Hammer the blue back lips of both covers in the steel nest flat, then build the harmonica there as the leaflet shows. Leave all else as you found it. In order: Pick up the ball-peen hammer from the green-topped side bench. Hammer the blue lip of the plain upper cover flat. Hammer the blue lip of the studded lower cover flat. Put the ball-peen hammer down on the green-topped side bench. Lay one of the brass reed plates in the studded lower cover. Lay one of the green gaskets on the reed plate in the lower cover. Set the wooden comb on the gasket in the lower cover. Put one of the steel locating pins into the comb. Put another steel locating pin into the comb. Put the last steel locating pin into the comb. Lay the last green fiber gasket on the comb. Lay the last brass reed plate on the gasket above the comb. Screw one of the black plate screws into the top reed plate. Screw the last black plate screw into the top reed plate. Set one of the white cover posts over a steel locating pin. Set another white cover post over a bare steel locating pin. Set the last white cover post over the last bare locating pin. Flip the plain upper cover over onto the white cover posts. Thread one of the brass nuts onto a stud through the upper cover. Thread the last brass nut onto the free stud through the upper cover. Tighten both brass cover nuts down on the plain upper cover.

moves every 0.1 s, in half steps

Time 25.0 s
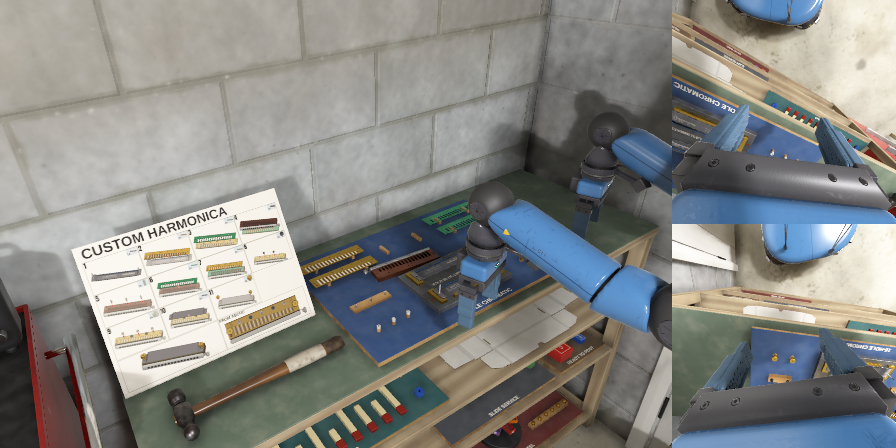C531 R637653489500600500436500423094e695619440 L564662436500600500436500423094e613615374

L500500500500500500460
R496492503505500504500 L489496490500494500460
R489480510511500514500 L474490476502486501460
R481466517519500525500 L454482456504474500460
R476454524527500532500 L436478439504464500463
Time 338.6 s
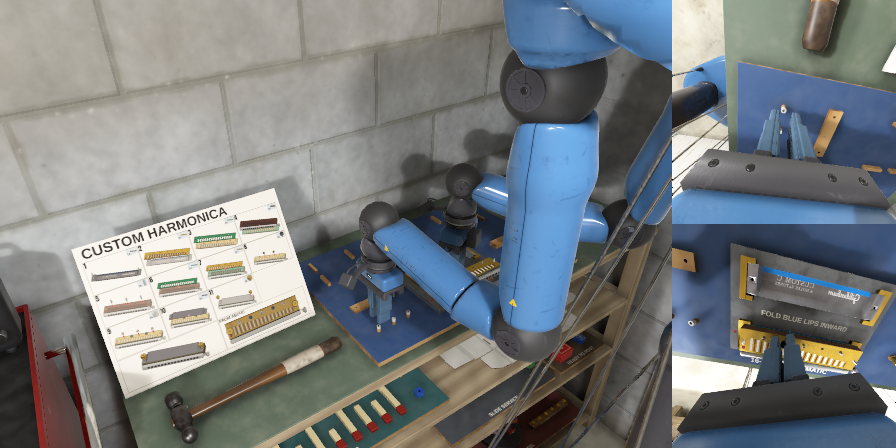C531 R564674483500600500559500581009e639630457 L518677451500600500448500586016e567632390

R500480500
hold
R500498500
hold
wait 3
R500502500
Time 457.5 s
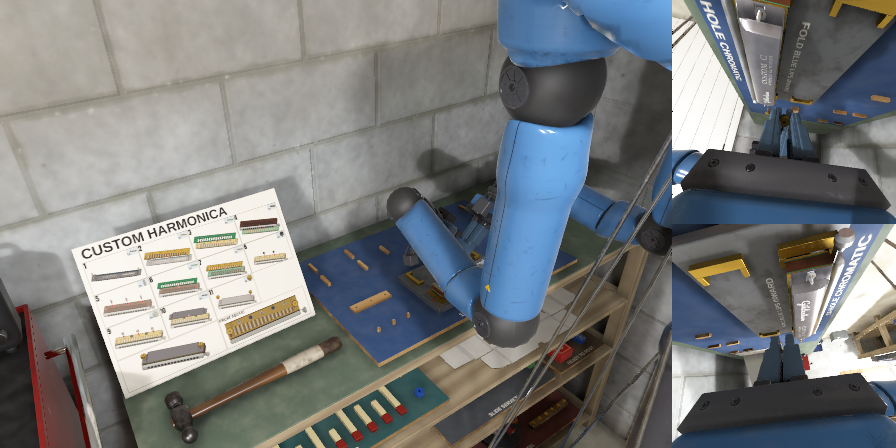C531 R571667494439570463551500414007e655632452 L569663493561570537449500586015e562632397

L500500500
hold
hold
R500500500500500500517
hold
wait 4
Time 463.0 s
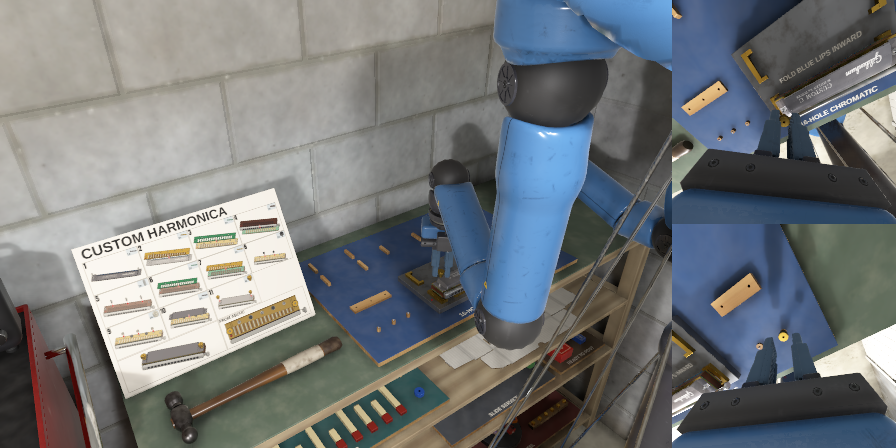C531 R624676515500600500599500517024e659632445 L554667473499600502598501483015e563632396

L501506498
L499508497498500499500
L498510499
L500510500498500499500
L500510500
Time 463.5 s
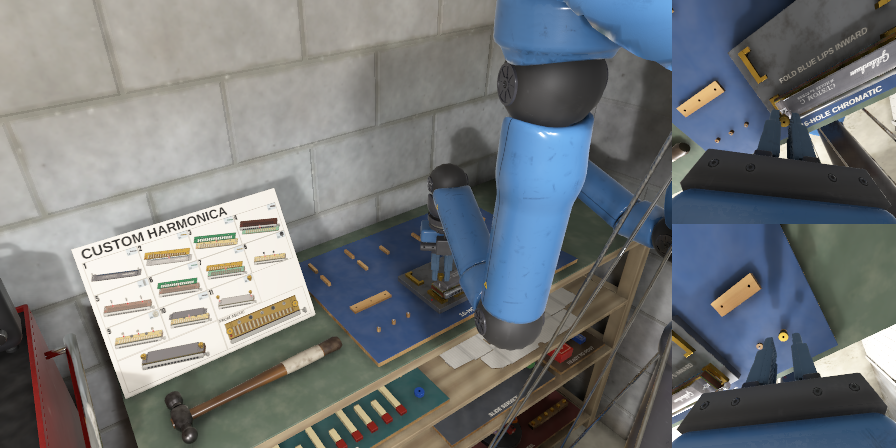C531 R624676515500600500599500517024e659632445 L554670473500600500598500483015e563632396

L500508500
L501506498
L501506498
L500506500
L500504500
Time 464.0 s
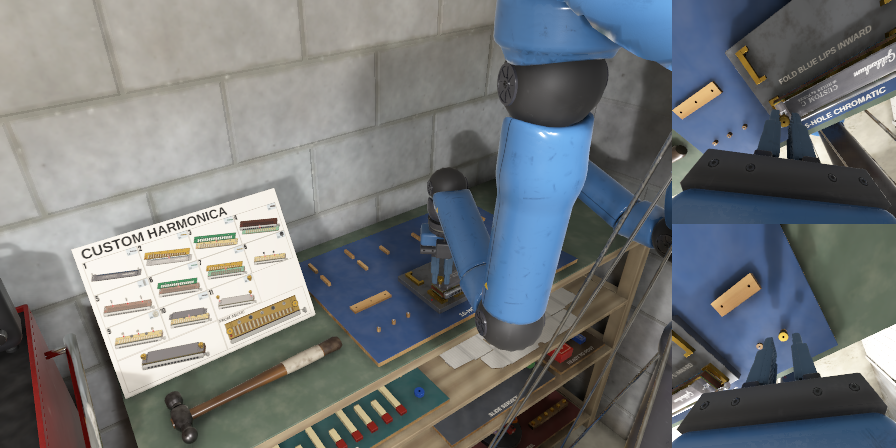C531 R624676515500600500599500517024e659632445 L554672473500600500598500483015e563632396

L500504500
L500506500
L500504500
L500504500
L500504500
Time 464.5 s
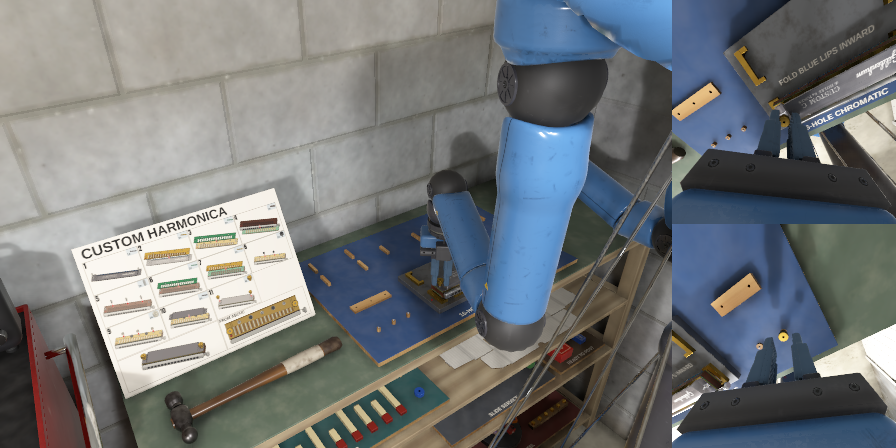C531 R624676515500600500599500517024e659632445 L554673473500600500598500483015e563632395

hold
hold
L500502500500518500500
L500502500500552500500
L500502500500578500500
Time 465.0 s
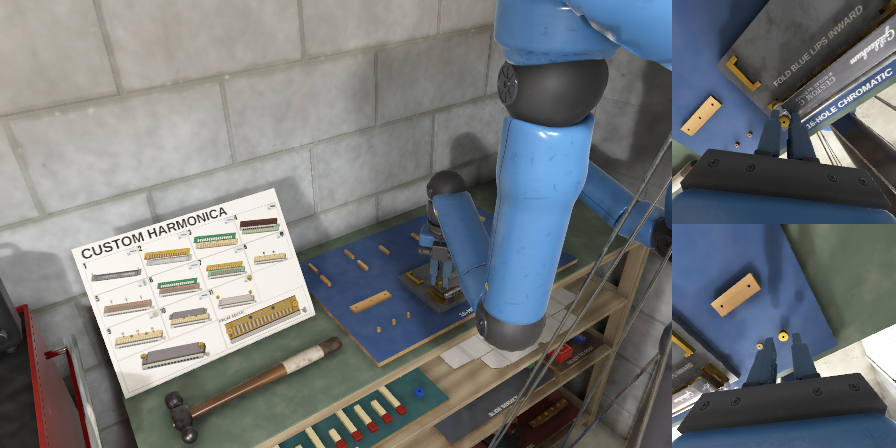C531 R624676515500600500599500517024e659632445 L554673473500600500591500458015e563632395

L500502500500586500500
L500500500500584500500
L501502498500584500500
L501502498500586500500
L501500498500586500500
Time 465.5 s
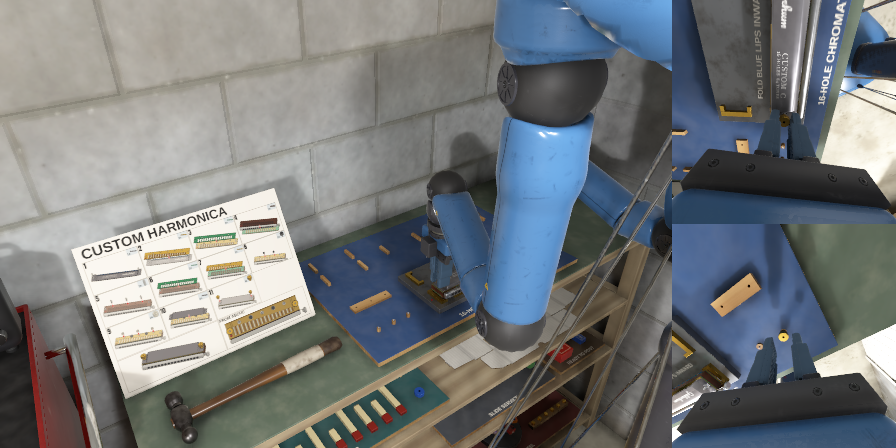C531 R624676515500600500599500517024e659632445 L554673473500600501532501405015e563632395

L501500498498584499500
L501502498498584499500
L500502500500584500500
L501500498500584500500
L501500498500584500500
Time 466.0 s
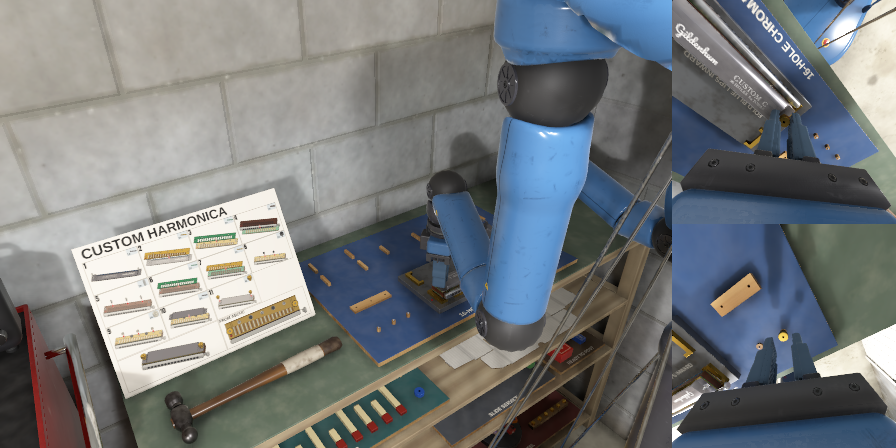C531 R624676515500600500599500517024e659632445 L554673473500600500460500408015e563632395

L500502500500584500500
L500502500500584500500
L500502500500576500500
L500500500500546500500
hold
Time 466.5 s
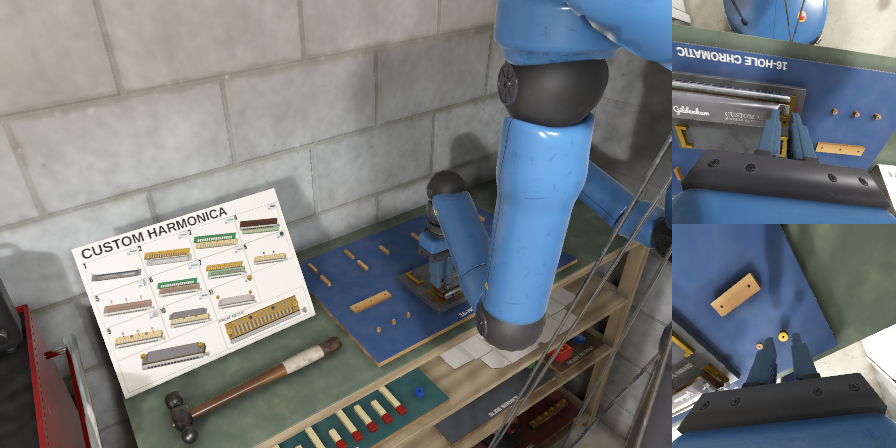C531 R624676515500600500599500517024e659632444 L554673473500600500411500454015e563632396

hold
L501500498500500500510
L501502498500500500507
hold
hold
hold
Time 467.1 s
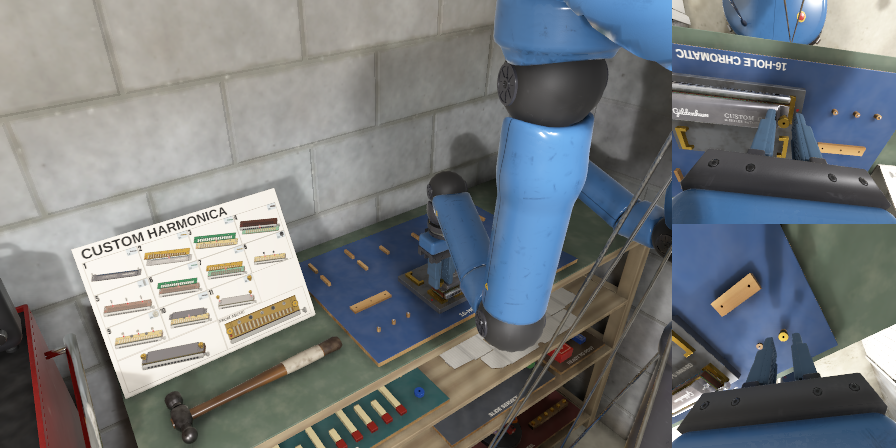C531 R624676515500600500599500517024e659632445 L554674473500600500411500454025e563632395

L499498502
hold
hold
hold
hold
L501498498500484500503
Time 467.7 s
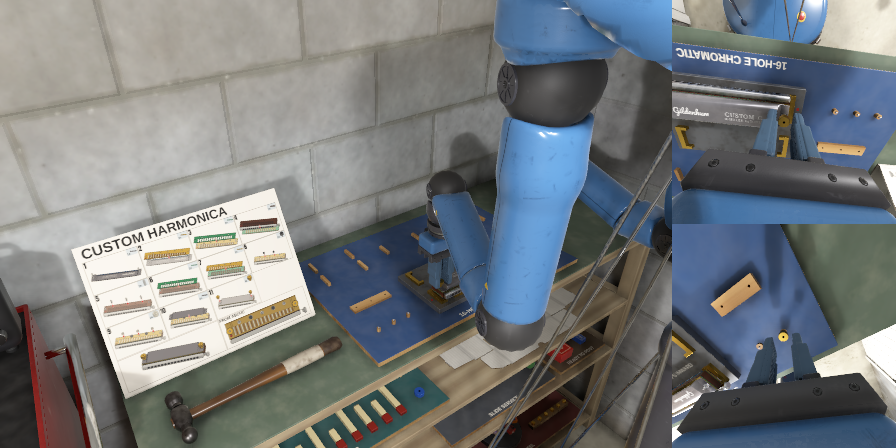C531 R624676515500600500599500517024e659632445 L554673473500600500412500453022e563632396

L500496500500468500500
L500496500500452500500
L500494500500438500500
L500494500500430500500
L500492500500426500500
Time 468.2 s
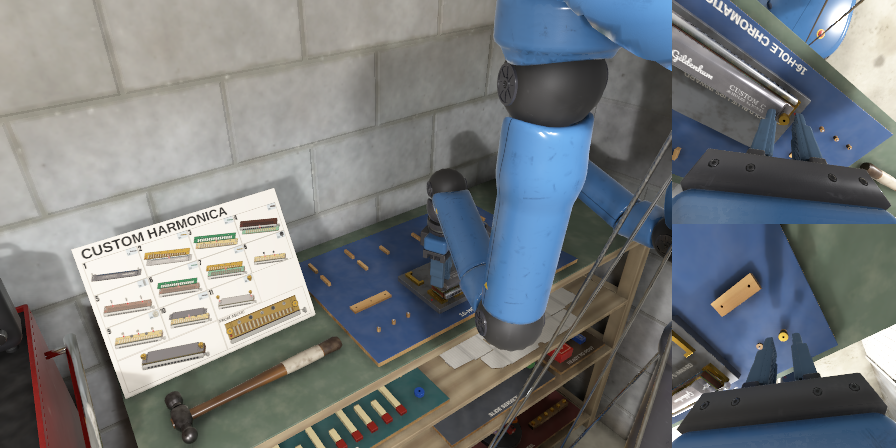C531 R624676515500600500599500517024e659632445 L554672473500600500450500414025e563632396

L500492500500424500500
L500492500500424500500
L500494500500424500500
L500494500500424500500
L500492500500424500500
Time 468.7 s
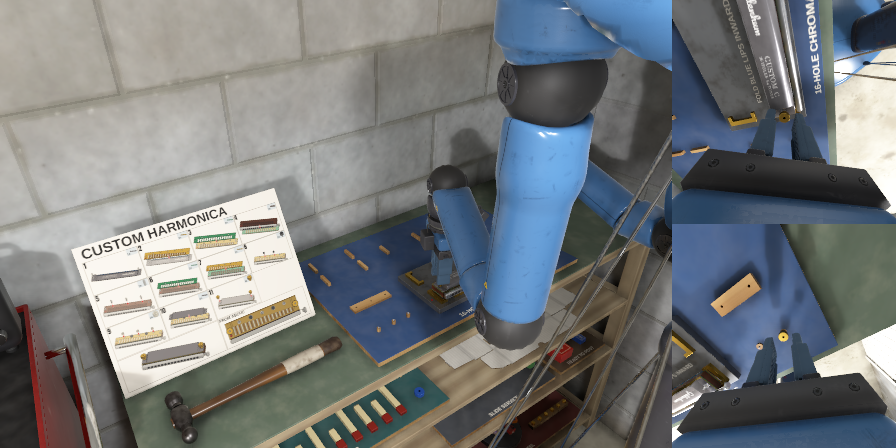C531 R624676515500600500599500517024e659632445 L554670473500600500520500402025e563632396

L500492500500424500500
L500494500500424500500
L500494500500424500500
L500492500500424500500
L500492500502424501500
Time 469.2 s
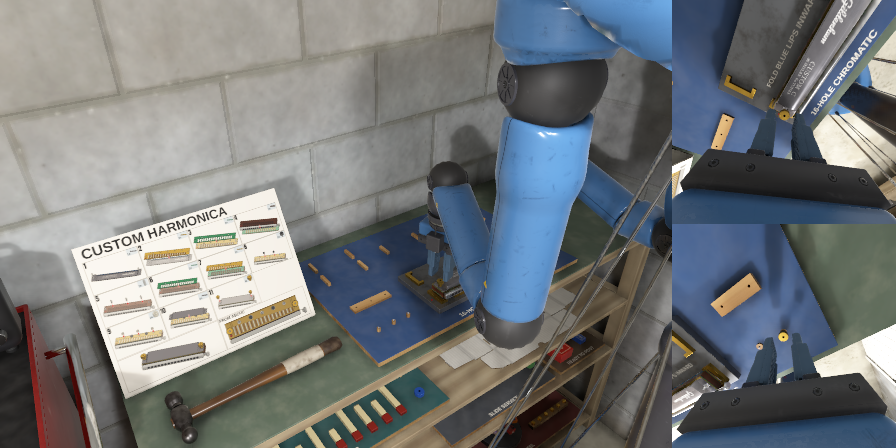C531 R624676515500600500599500517024e659632445 L554668473500600500581500441025e563632397

L500492500503430499500
L500494500503438499500
L500496500502456501500
L500498500500472500500
L500498500500484500500
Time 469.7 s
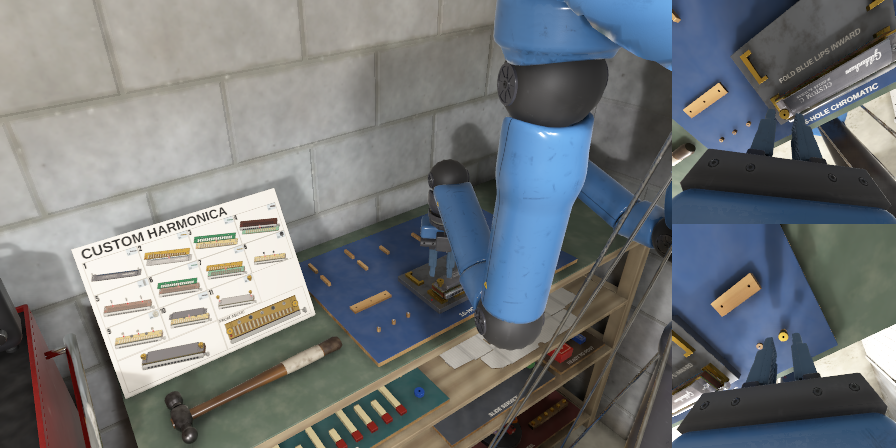C531 R624676515500600500599500517024e659632445 L554667473500600502598501480025e563632396

L500500500500494500500
L500500500500498500500
hold
hold
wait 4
R500516500 L501514498498500499500
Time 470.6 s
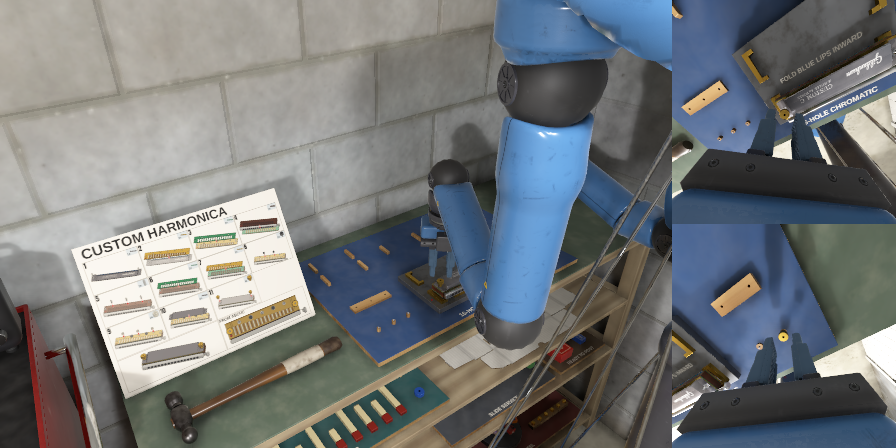C531 R624676515500600500599500517024e659632445 L554667473500600502599501483025e563632396

R498530499 L502526496496500498500
R498532499 L502528496
R500524500 L501524498
R500512500
R500504500 L500502500
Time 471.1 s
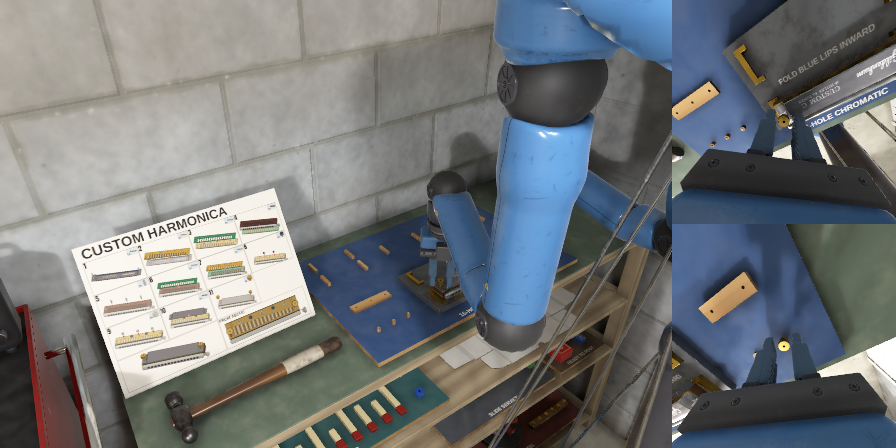C531 R623683515500600500599500517024e659631444 L554673473500600500599500483025e563632395

L500500500
R501500498500498500495 L500500500500500500495
hold
hold
L500500500500500500495
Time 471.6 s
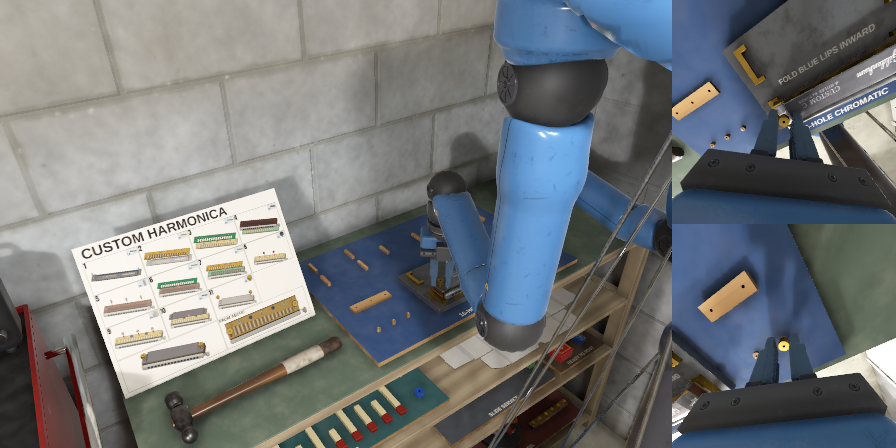C531 R623683515500600500598500517020e659631444 L554673473500600500599500483016e563632395

R500498500500500500495
L500500500500500500495
R500500500500500500495
hold
hold
L500500500500500500505
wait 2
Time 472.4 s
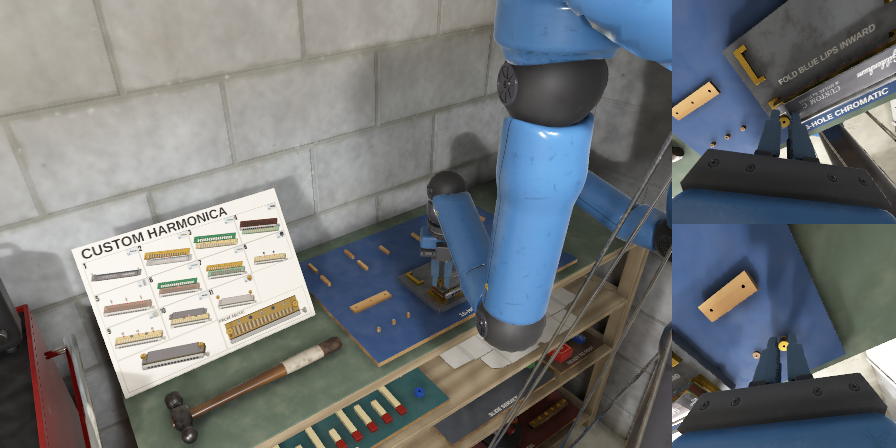C531 R623683515500600500598500517014e659631444 L554673473500600500599500483015e563632395

R500488500
R500474500
R496456498
R487444494500496500500
R458452476500482500500
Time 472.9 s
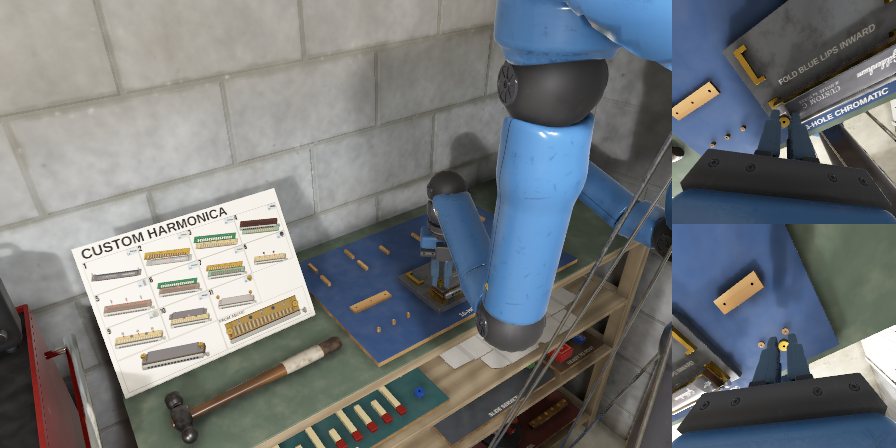C531 R622674514500600500598500519014e659632445 L554673473500600500599500483015e563632395

R429470458500468500500
R417478450500464500500
R414480448499462502500
R413484450501462503500
R418488453501466503500
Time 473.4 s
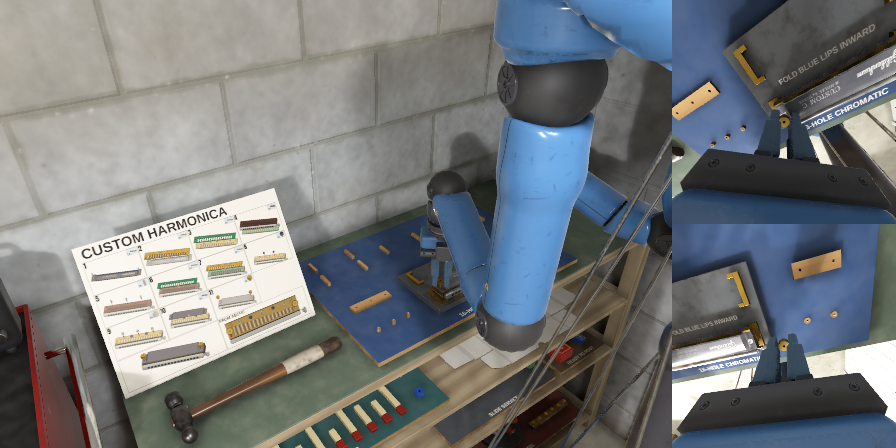C531 R603668502500600501588500547014e657632449 L554673473500600500599500483015e563632395

R439494465501474503500
R460500477499482502500
R479504488499490502500
R490502493499496502500
hold
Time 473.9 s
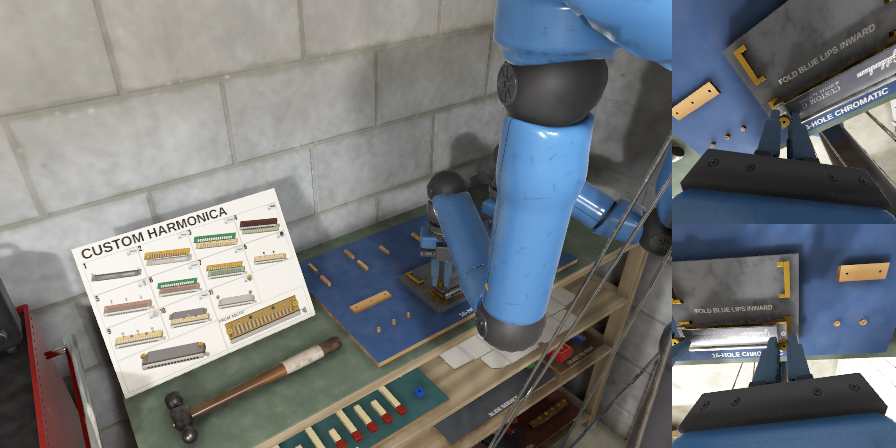C531 R590667495498600501578501563014e655632451 L554673473500600500599500483015e563632395

R498500499
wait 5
R500502500
R500506500
R500508500499498497500
R500510500
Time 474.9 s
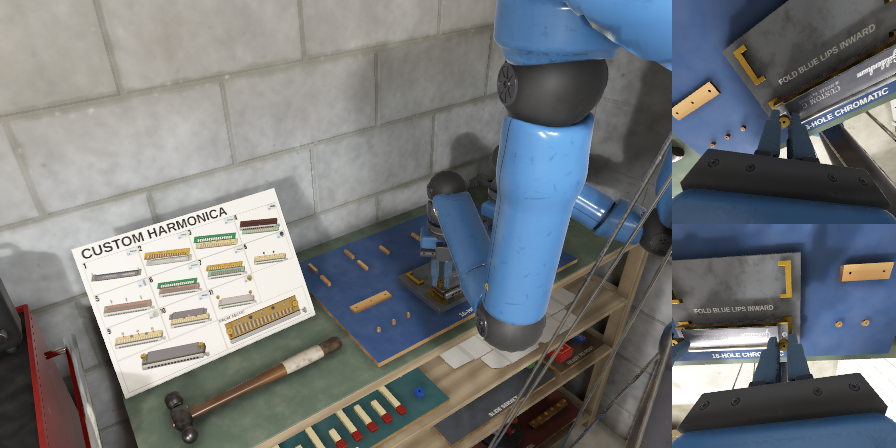C531 R590668495499600501578500563014e654632451 L554673473500600500599500483015e563632395

R500510500498500499500
R502510501
R500508500
R500506500501500498500
R500506500
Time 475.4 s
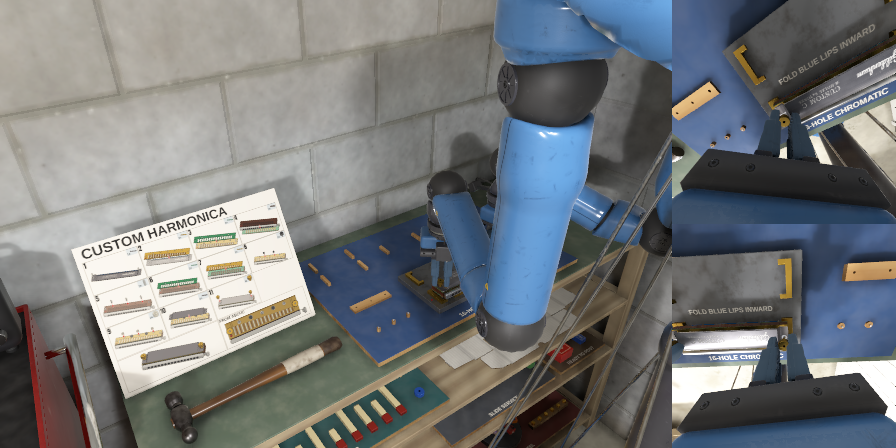C531 R590671495500600500578500563014e654632451 L554673473500600500599500483015e563632395

R500506500
R500504500
R500504500
R500506500
hold
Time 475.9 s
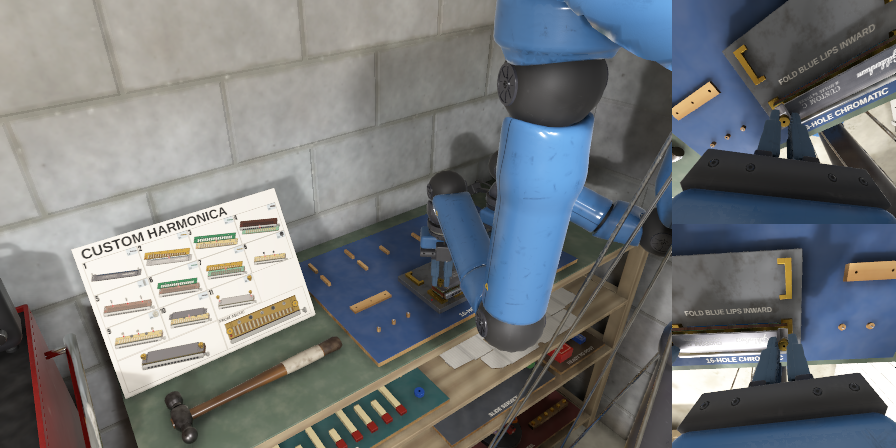C531 R590672495500600500578500563014e655632451 L554673473500600500599500483015e563632395

R500504500
R500504500
R500504500
R500502500
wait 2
R500502500500518500500 L500500500500516500500
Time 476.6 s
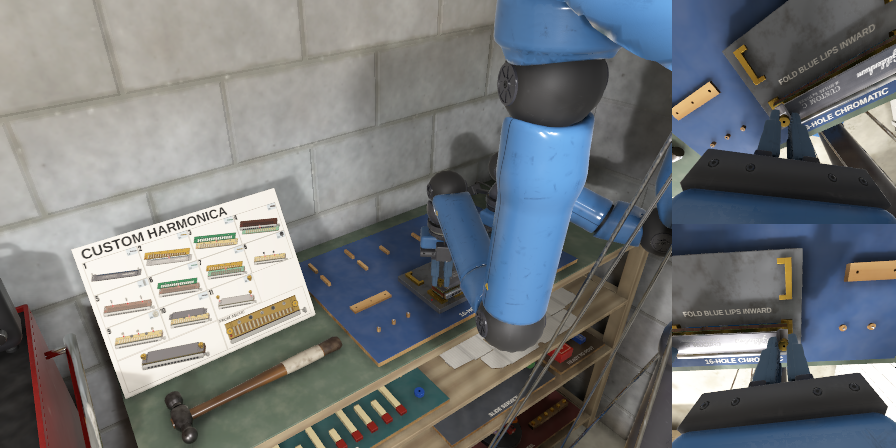C531 R590673495500600501578500563014e655632451 L554673473500600500599500483015e563632395

R500502500500552500500 L500500500500546500500
R500502500500576500500 L500502500500566500500
R500500500500582500500 L500502500500574500500
R500500500499582502500 L500502500500574500500
R500502500499582502500 L501502498500572500500
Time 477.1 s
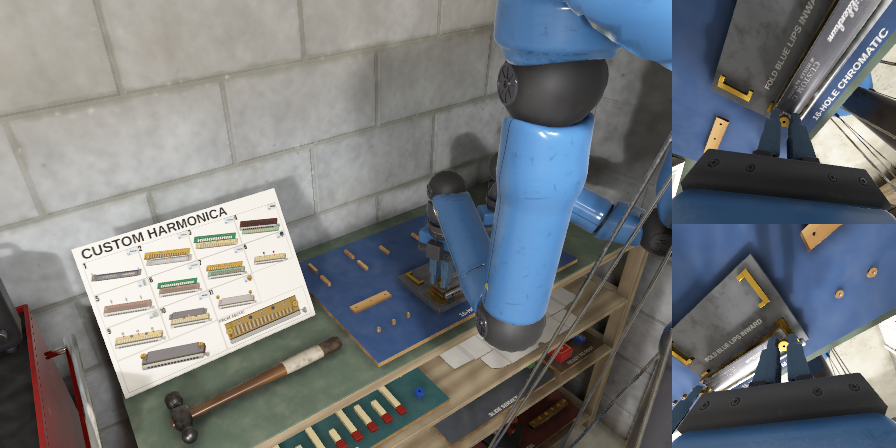C531 R590673495500600501599500511014e655632451 L554673473500600500577500437015e563632395

R500500500500582500500 L501502498500572500500
R500500500500582500500 L503502499500574500500
R500502500500582500500 L503502499500574500500
R500500500500582500500 L501502498498572499500
R500500500500582500500 L501502498498572499500
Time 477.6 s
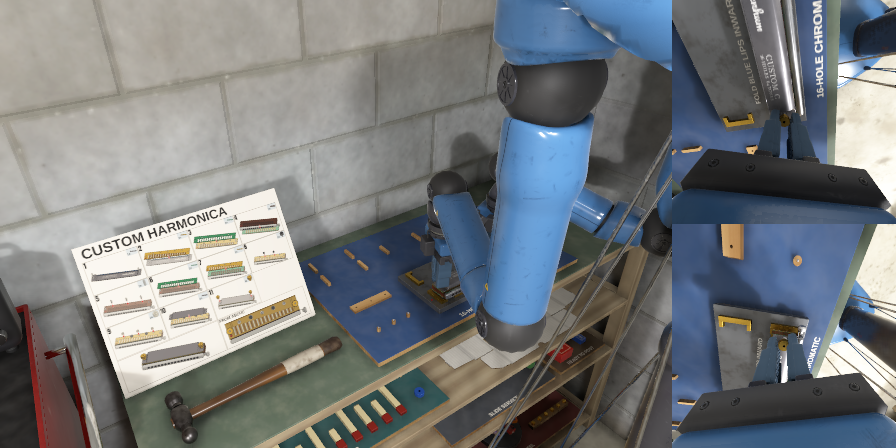C531 R590673495500600501573500431014e655632451 L554673473500600500512500401015e563632395

R500502500500580500500 L501502498500572500500
R500500500500580500500 L501502498500574500500
R500500500500582500500 L501500498500574500500
R500502500499582502500 L501502498498572499500
R500500500499582502500 L501502498498572499500
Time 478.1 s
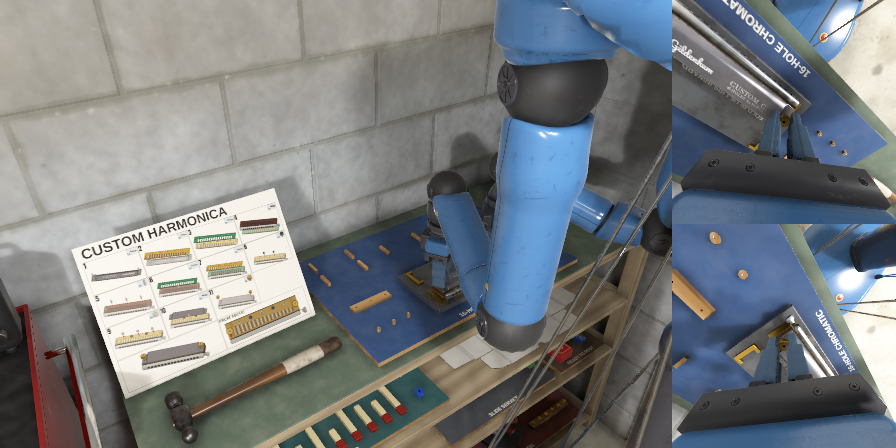C531 R590673495500600500511500401014e655632451 L554673473500600501451501413015e563632395

R500500500500582500500 L501502498500574500500
R500500500500582500500 L501500498500574500500
R500502500500580500500 L501502498500572500500
R500502500500580500500 L500502500500572500500
R500500500500582500500 L500502500499572502500
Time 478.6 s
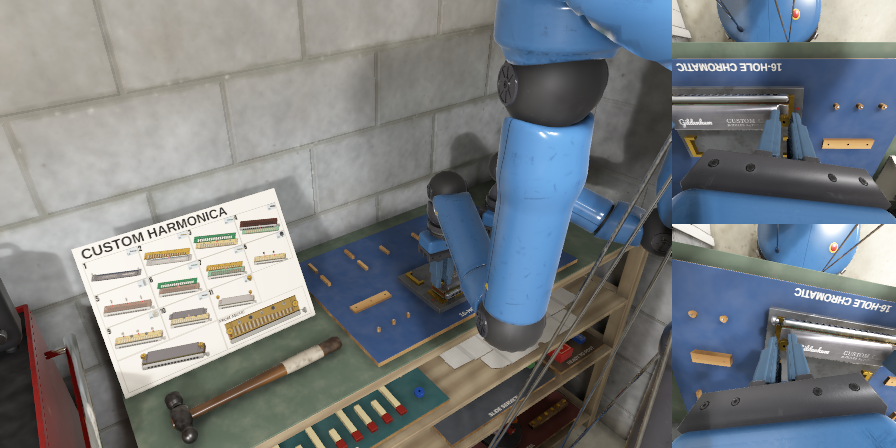C531 R590673495500600500438500422014e655632451 L554673473500600500406501465015e563632395

R500500500500582500500 L500502500499572502500
R500502500500582500500 L498502499500574500500
R500502500500582500500 L498502499500574500500
R500502500500582500500 L498502499500572500500
R500502500500580500500 L498502499500572500500
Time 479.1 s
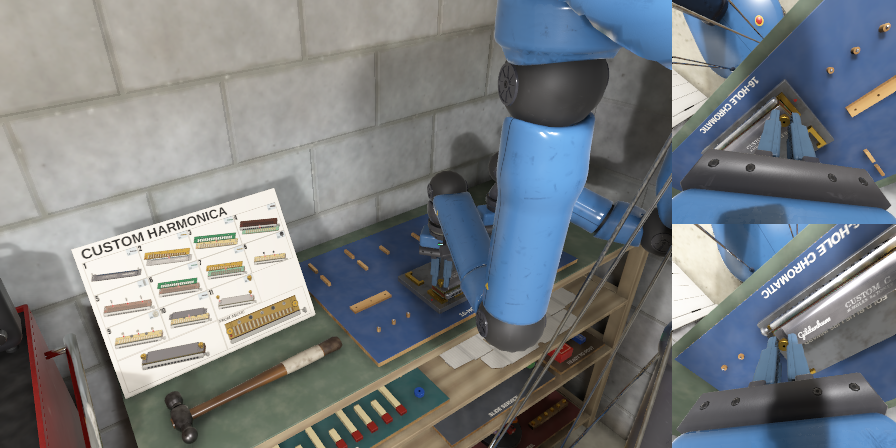C531 R590673495500600501400500497014e655632451 L554673473500600500409500541015e563632395

R500500500499580502500 L498502499500572500500
R500500500499582502500 L498502499499572502500
R500502500500582500500 L498502499499572502500
R500502500500582500500 L500502500500574500500
R500502500500582500500 L500502500500574500505
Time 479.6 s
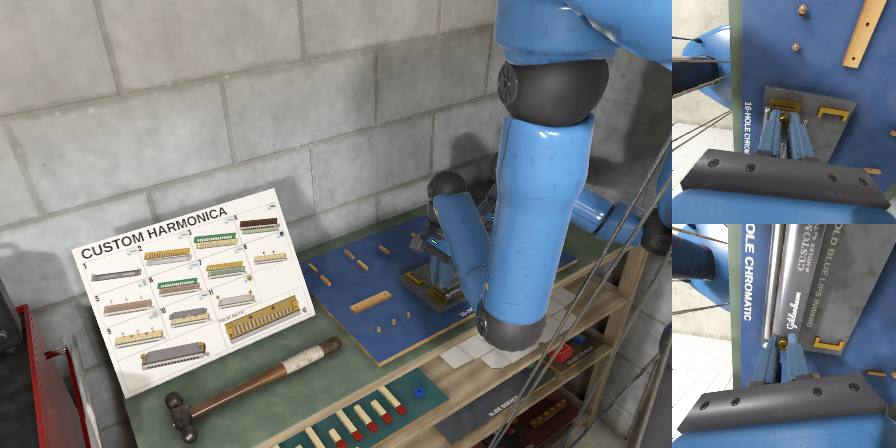C531 R590673495500600500427499568014e655632451 L554673473500600500456500590015e563632395

R500500500500582500500 L500502500500572500500
R500502500500582500500 L500502500500572500500
R500502500500580500500 L500500500500572500500
R500502500500580500500 L500500500500574500500
R500500500500582500500 L500502500500574500500
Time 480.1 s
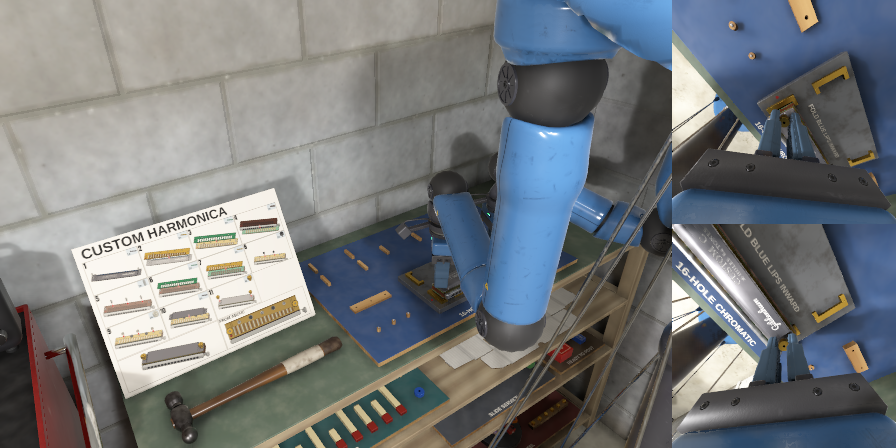C531 R590673495500600500495500600014e655632451 L554673473500600500524500597014e563632395

R500500500500574500500 L500502500500566500500
R500500500500544500500 L500502500500538500500
L500502500500512500500
hold
hold
R500500500500500500510 L499502502500498500510
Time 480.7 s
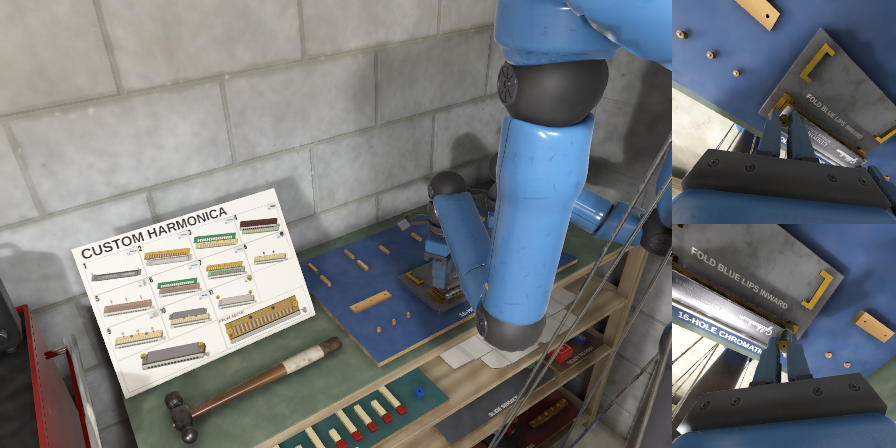C531 R590673495500600500530500595014e655632451 L554673473500600500553500585014e563632395

R500500500500492500507 L497502501500492500507
R500500500500454500500 L497502501500458500500
R500500500500414500500 L499502502500422500500
R500500500500398500500 L499502502500406500500
R500500500500396500500 L498500499502404501500
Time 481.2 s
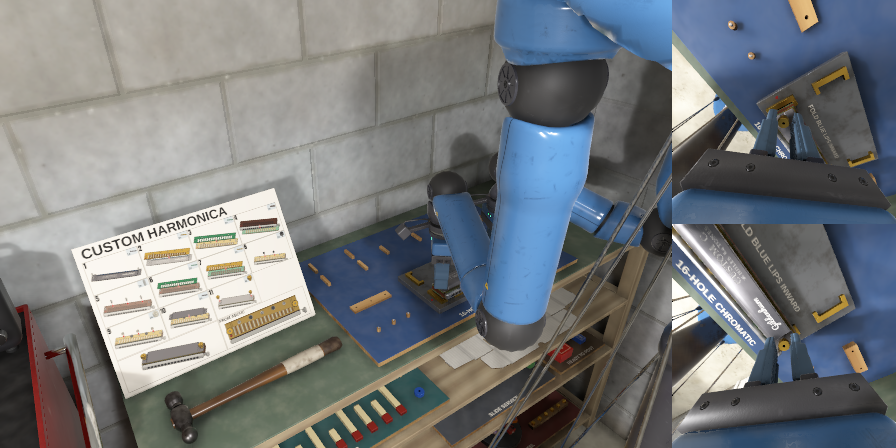C531 R590673495500600500487500599021e655632451 L554674473500600500517500599021e563632396

R500500500500394500500 L500498500502404501500
R500500500500394500500 L500498500500406500500
R500500500500394500500 L500500500500406500500
R500500500500394500500 L500500500500406500500
R500500500500394500500 L500500500500406500500
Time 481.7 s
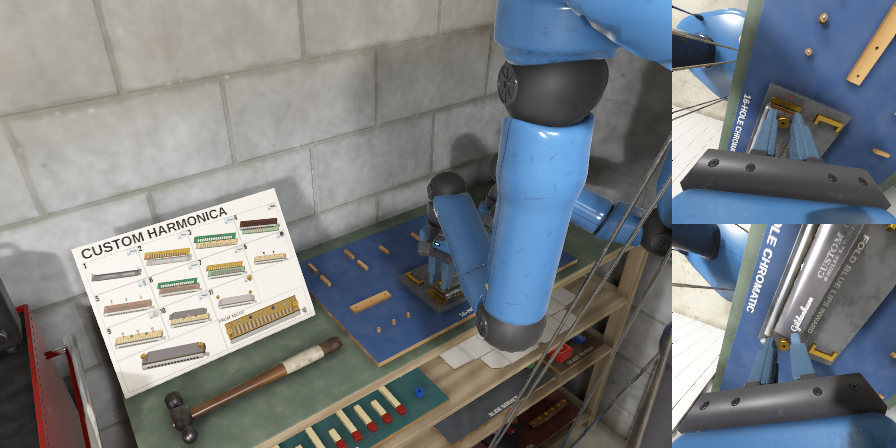C531 R590673495499600500405499531021e655632451 L554674473500600500426500567021e563632395

R500500500500394500500 L500500500500406500500
R500500500501394498500 L500500500500404500500
R501498498501394498500 L500500500500404500500
R501498498500394500500 L500498500501406498500
R500500500500394500500 L500498500501406498500
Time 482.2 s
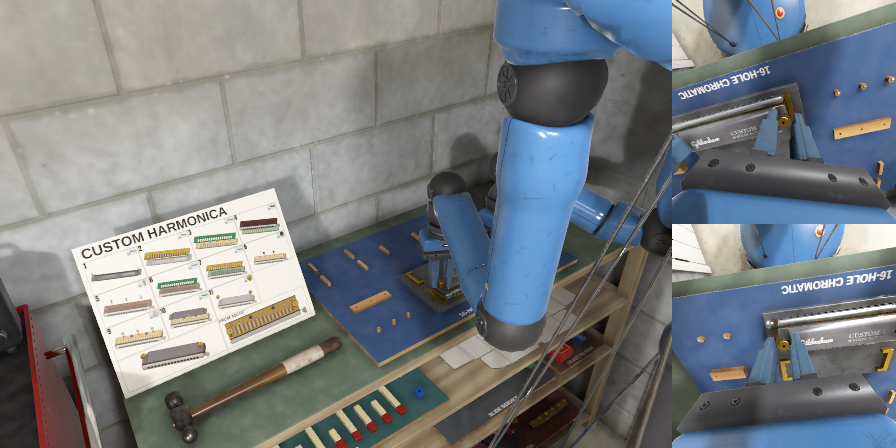C531 R590673495500600500423500436021e655632451 L554674473500600500402500483021e563632395

R500500500500394500500 L501500498500404500500
R500500500500394500500 L501500498500404500500
R502500501500394500500 L500500500500406500500
R500500500500394500500 L500500500500406500500
R500500500500392500500 L500500500500404500500
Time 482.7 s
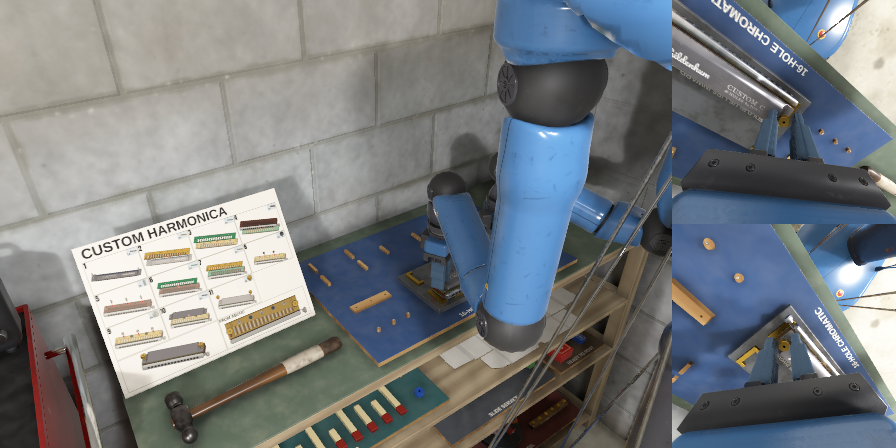C531 R590673495500600500514500401021e655632451 L554674473500600500454500411021e563632395

R500500500500394500500 L500500500500404500500
R500500500500394500500 L500500500500406500500
R500498500500394500500 L500500500500406500500
R500498500502394501500 L500498500500406500500
R500500500502394501500 L500498500500404500500
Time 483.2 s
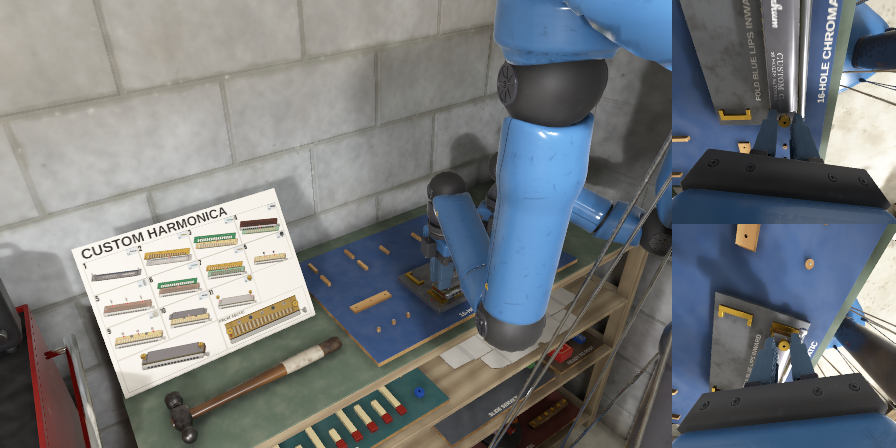C531 R590673495500600500592500460021e655632451 L554674473500600500541500409021e563632395

R501500498500394500500 L500500500500404500500
R500500500500394500500 L500500500500406500500
R500500500500394500500 L500500500500406500500
R500500500500402500500 L500500500500412500500
R500500500500438500500 L500500500500446500500
